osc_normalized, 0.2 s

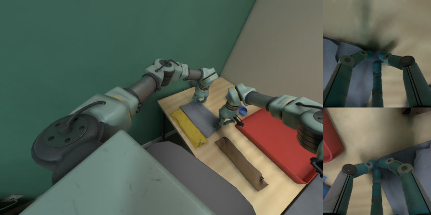R 596 -17 17, 5 -13 -99, -34 93 -14, 7, tips 0 -10 147, 11 5 147, -11 5 147. L 669 193 17, 17 8 -98, 89 42 19, 12, tips 0 12 146, 13 -7 146, -13 -7 147. Base. Camera 86 50 590, 49 41 -77, 64 -77 0

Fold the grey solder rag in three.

[-0.004, 0.011, 0.007, 0.000, 0.000, 0.000, 1.00, 0.000, 0.019, 0.001, -0.021, -0.009, -0.003, 0.015, -0.008, 0.001, -0.014, -0.010, -0.001, 0.000, 0.000, 0.000, 0.95, 0.000, -0.015, 0.000, -0.012, 0.007, 0.000, 0.008, 0.004, 0.000, 0.000, 0.000, 0.000]
